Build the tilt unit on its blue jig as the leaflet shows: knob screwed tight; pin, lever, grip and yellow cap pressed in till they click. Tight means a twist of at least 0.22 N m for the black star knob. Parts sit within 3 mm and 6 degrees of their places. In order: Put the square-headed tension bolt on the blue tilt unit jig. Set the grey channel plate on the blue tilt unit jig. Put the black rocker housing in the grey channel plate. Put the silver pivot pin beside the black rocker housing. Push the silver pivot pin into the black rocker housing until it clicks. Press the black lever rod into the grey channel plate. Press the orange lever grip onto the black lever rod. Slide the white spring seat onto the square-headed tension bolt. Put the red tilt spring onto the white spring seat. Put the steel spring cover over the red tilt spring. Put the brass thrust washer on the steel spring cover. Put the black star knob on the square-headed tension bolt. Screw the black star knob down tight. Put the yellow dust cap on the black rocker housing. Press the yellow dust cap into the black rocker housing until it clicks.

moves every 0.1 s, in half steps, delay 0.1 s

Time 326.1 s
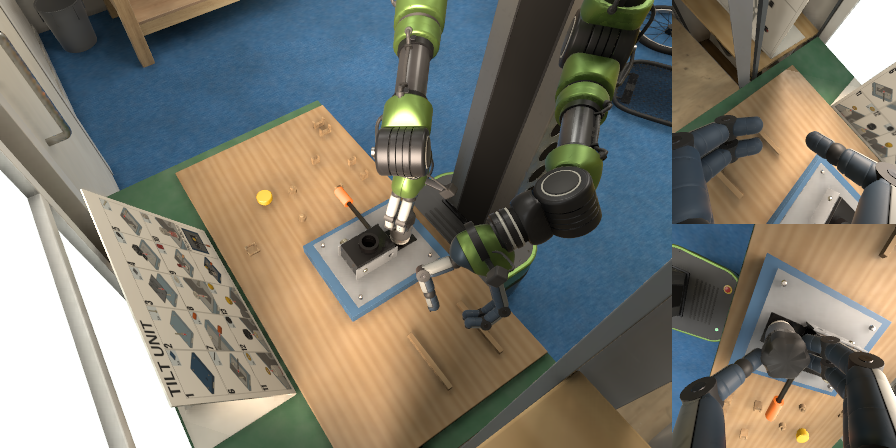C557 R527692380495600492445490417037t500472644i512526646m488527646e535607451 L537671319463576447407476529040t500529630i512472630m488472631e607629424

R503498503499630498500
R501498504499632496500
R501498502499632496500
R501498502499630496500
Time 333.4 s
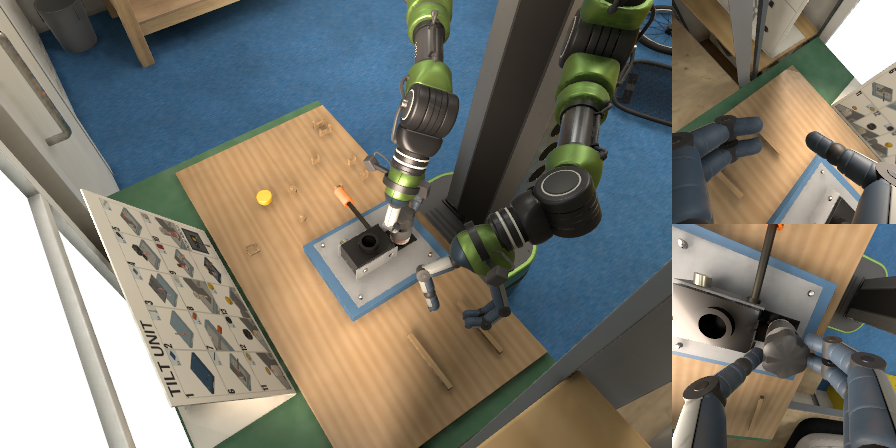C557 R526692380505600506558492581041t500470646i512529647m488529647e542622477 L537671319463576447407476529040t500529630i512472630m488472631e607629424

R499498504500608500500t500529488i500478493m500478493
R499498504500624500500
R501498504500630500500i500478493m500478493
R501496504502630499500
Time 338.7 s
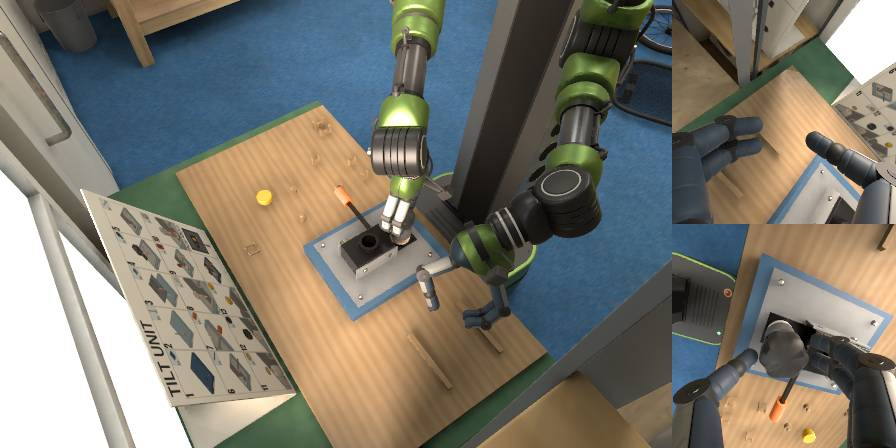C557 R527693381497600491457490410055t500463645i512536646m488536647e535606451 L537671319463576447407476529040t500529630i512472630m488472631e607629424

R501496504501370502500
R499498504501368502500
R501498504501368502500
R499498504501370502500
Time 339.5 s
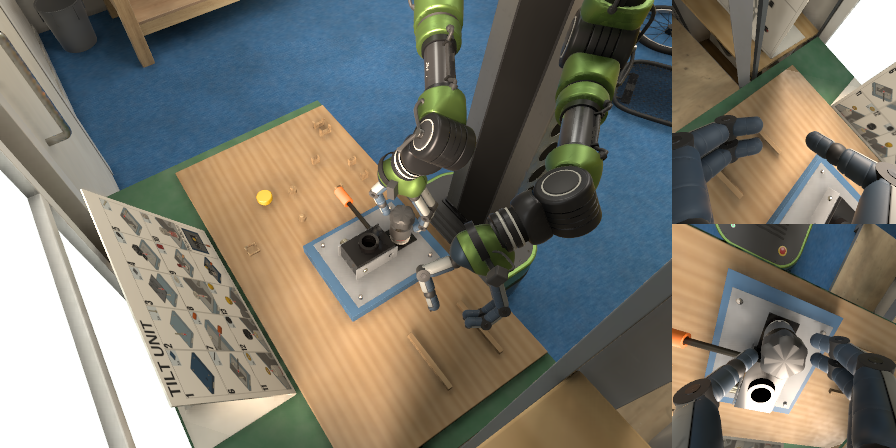C557 R526693380509599496590490459056t500463645i512536646m488536647e542612458 L537671319463576447407476529040t500529630i512472630m488472631e607629424

R501498502499370503500
R499498503497370503500
R499500503496370501500
R501500502498370501500
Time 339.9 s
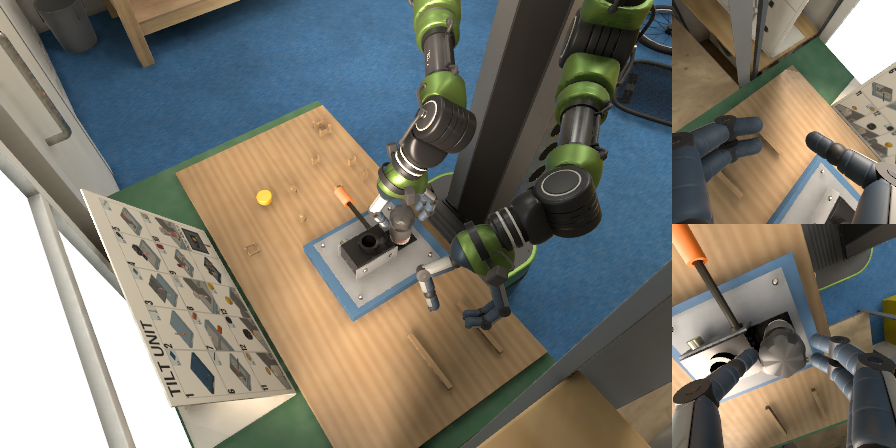C557 R527692380509600503593490536056t500463645i512536646m488536647e543619469 L537671319463576447407476529040t500529630i512472630m488472631e607629424

R501498502498378501500
R500498500496414501500
R498498501496456501500
hold
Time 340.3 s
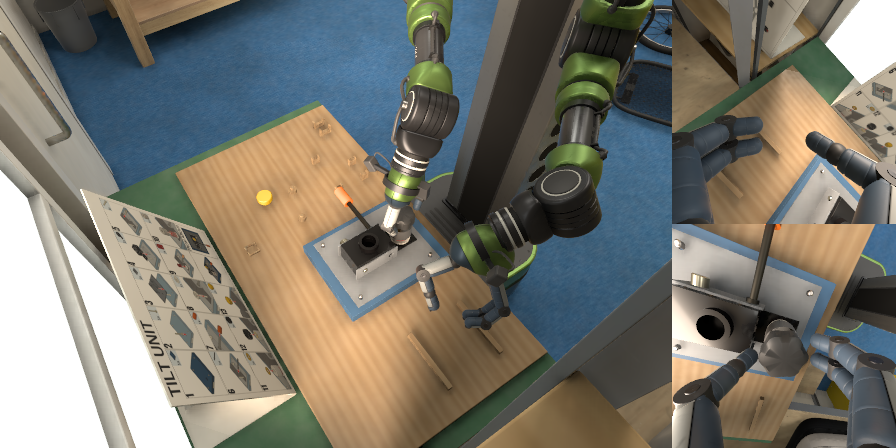C557 R526692380505600507553491585056t500463645i512536646m488536647e542622476 L537671319463576447407476529040t500529630i512472630m488472631e607629424

hold
hold
Rt500504500i500496500m500496500
R501498504t500505500i500495500m500495500
Rt500505500i500495500m500495500
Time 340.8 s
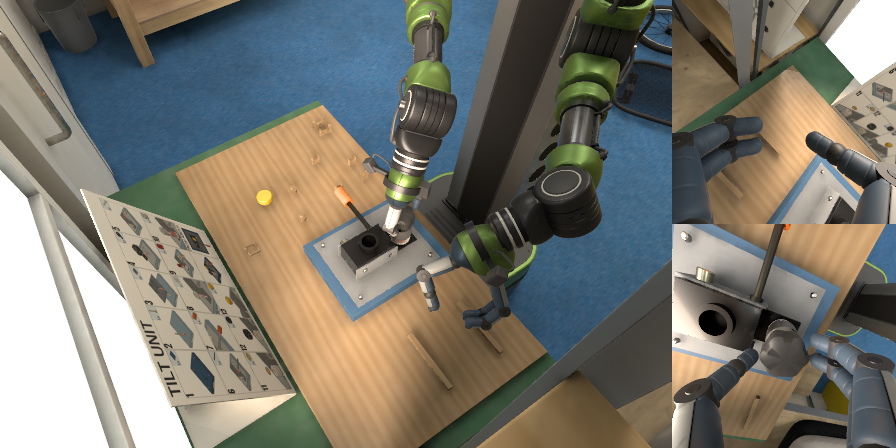C557 R526692380505600507550492586052t500465645i512534647m488534647e542622477 L537671319463576447407476529040t500529630i512472630m488472631e607629424

R501500504500502500500t500505500i500495500m500495500
Rt500505500i500495500m500495500
R501500504500506500500t500505500i500495500m500495500
R501498504500524500500t500499500i500499500m500495500
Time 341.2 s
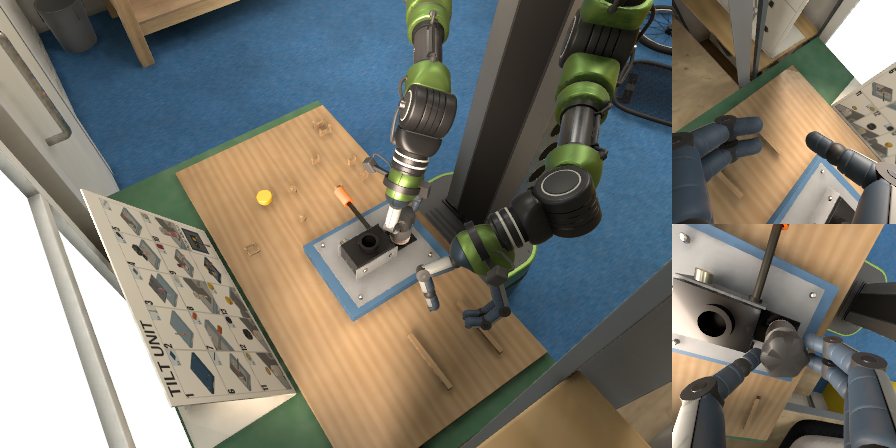C557 R526693380505600507551492586042t500470645i512529647m488529647e542622477 L537671319463576447407476529040t500529630i512472630m488472631e607629424

R501498504500550500500t500510497i500493498m500493498
R501498504500582500500t500521493i500485496m500486496
R501500504500608500500t500529488i500479493m500480493
R499498504500624500500t500528490
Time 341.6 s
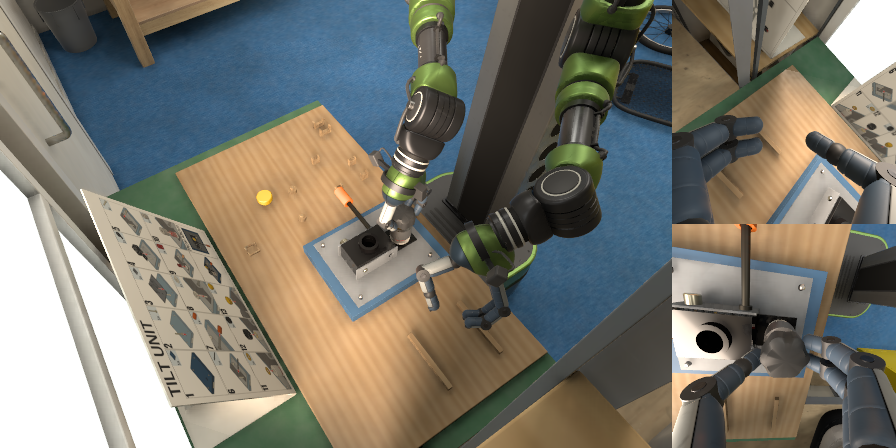C557 R527693381508600505576491564038t500471645i512527646m488527646e543622475 L537671319463576447407476529040t500529630i512472630m488472631e607629424

R501498504500630500500t500527490i500479493m500479493
R501496504502630499500
R501496504502630499500
R501498504502632499500
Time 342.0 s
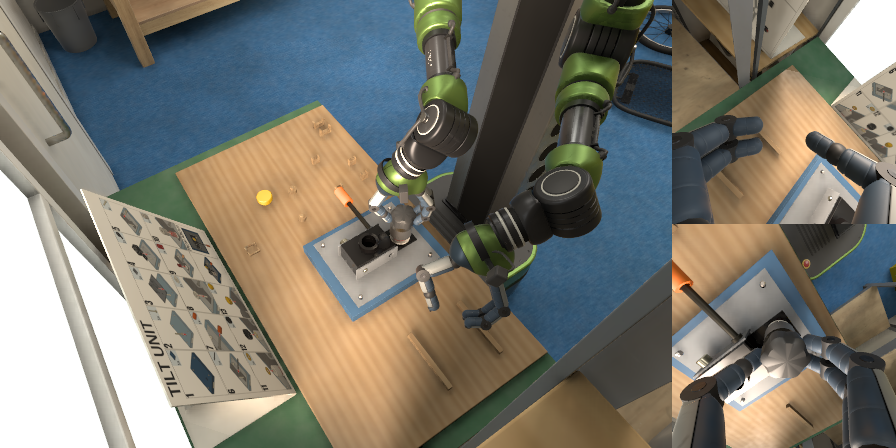C557 R526693381510600498599490493038t500472644i512527646m488527646e543618467 L537671319463576447407476529040t500529630i512472630m488472631e607629424

R501496504502632499500
R501496504501632497500
R503496503503630497500
R503496503503630497500
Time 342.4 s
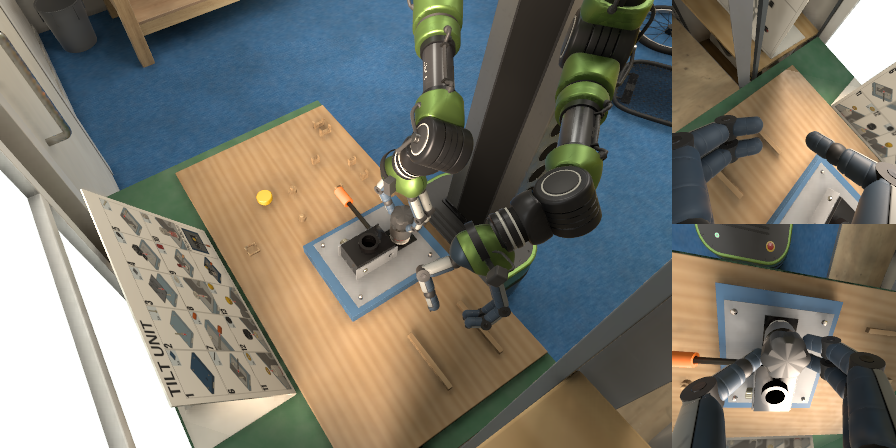C557 R526693381506599491564490424038t500472644i512527646m488527646e542611456 L537671319463576447407476529040t500529630i512472630m488472631e607629424

R503496503501630497500
R503496503501632497500
R503496503501632497500
R501498504501632497500
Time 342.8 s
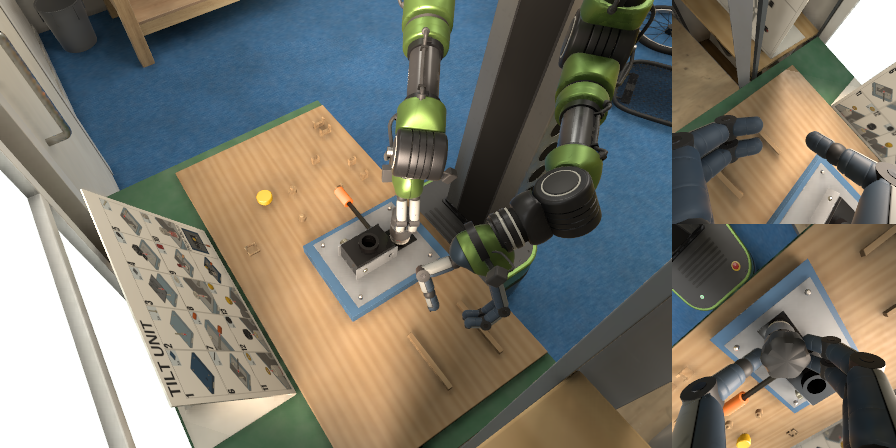C557 R527693381499599490491490401038t500472644i512527646m488527646e538606450 L537671319463576447407476529040t500529630i512472630m488472631e607629424

R501498504501630497500
R501498504501630497500
R501498504499630498500
R501498504499632498500
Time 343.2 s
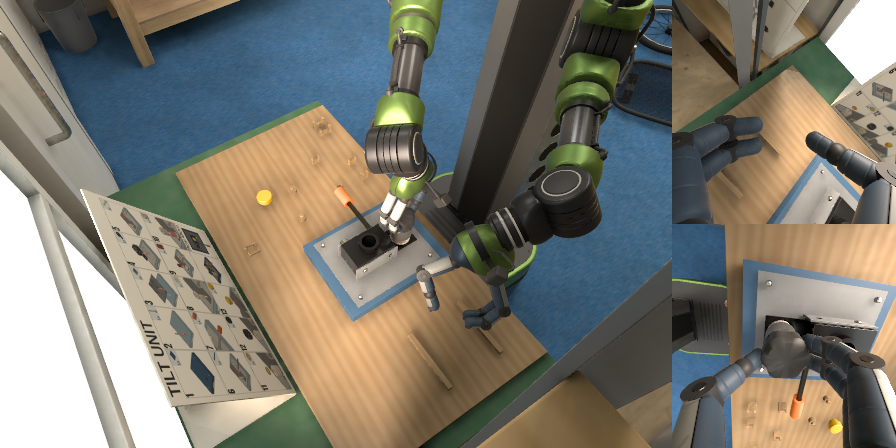C557 R527693380493600494423490437038t500472644i512527646m488527646e534607452 L537671319463576447407476529040t500529630i512472630m488472631e607629424

R501498504499632496500
R503498501499632496500
R503498501499630496500
R501498502499630498500
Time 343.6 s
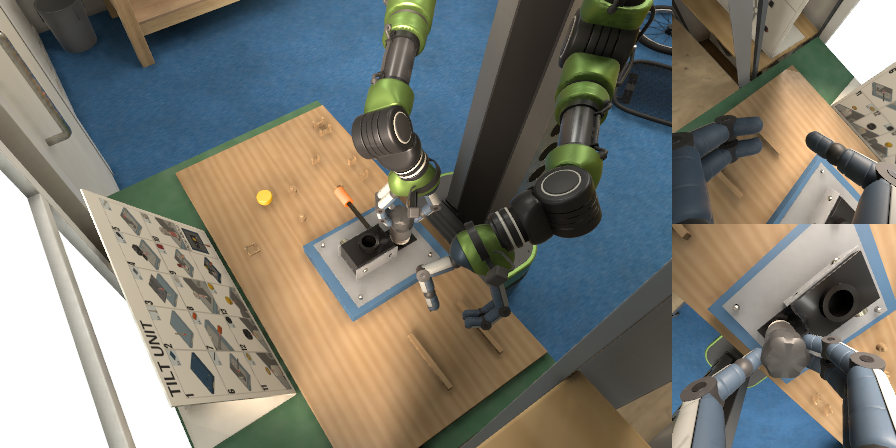C557 R527693380491600501401491510038t500472644i512527646m488527646e534615462 L537671319463576447407476529040t500529630i512472630m488472631e607629424

R501498502499630498500
R501498502497630499500
R501498502497630499500
R501498502498628501500
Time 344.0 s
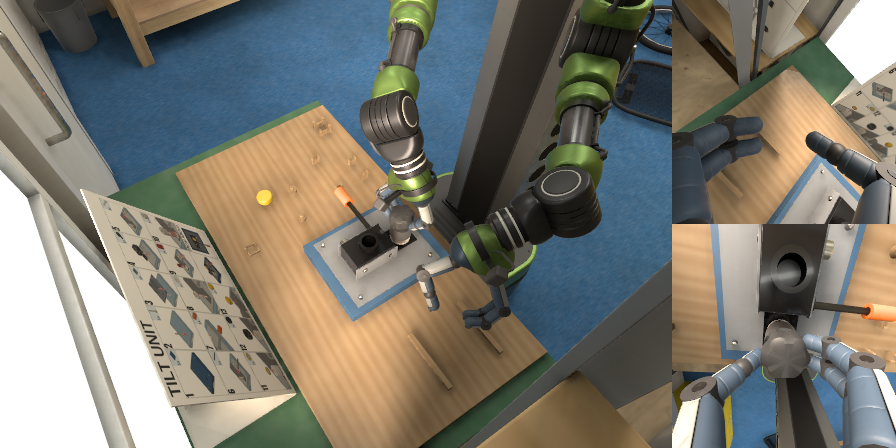C557 R527693381495600507438491578038t500472644i512527646m488527646e537620472 L537671319463576447407476529040t500529630i512472630m488472631e607629424

R501498502498622501500
R501498502498588501500
hold
R501496502499516503500
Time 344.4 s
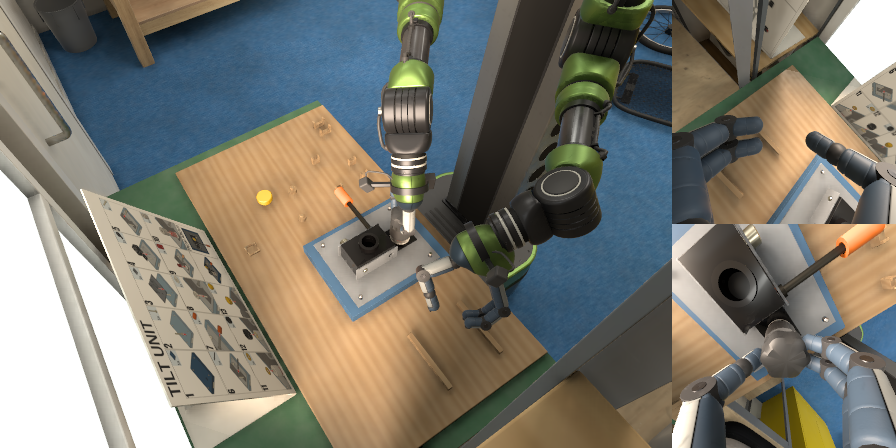C557 R527693380501600508497492600037t500472644i512527646m488527646e540623478 L537671319463576447407476529040t500529630i512472630m488472631e607629424

hold
hold
hold
Rt500521493i500483495m500483494
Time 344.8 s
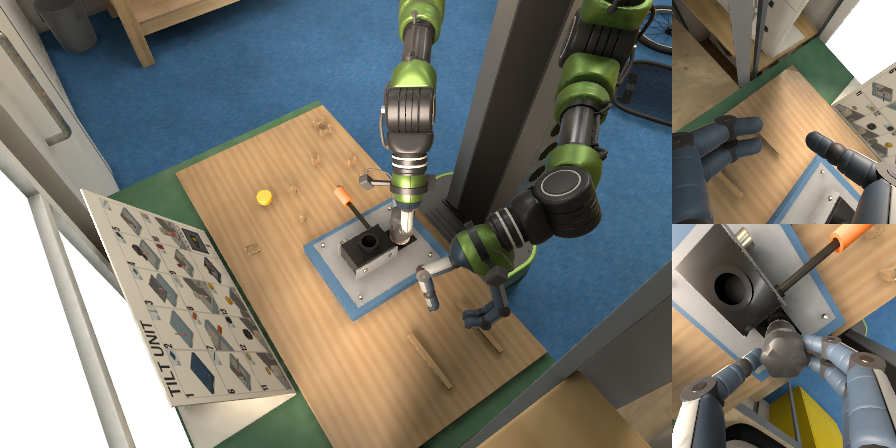C557 R527693380501600508500492600037t500472644i512527646m488527646e540623478 L537671319463576447407476529040t500529630i512472630m488472631e607629424

R501498504t500508498i500493498m500493498
R501498504498498501500t500499500i500501500m500501500
R501498504498494501500t500498500i500502500m500502500
R501498502500476500500t500498500i500503500m500503500
R501498504500450500500t500497500i500504500m500504500
R501498504500416500500t500494500i500506500m500507500
